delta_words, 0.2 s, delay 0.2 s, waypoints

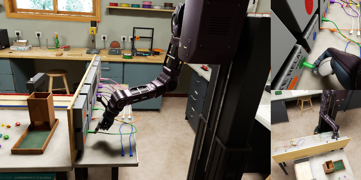R -155 535 783, -50 71 -49, -7 53 84, 0, tips 11 32 104, 13 46 106, 5 37 58, -8 34 52, -18 33 46. Base. Camera 611, 2 38 93, 100 -6 0

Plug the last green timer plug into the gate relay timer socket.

R left 16 up 4 near 4 tipaway 0t503515494i503483493m500500497r500500497l500501498 B500500500
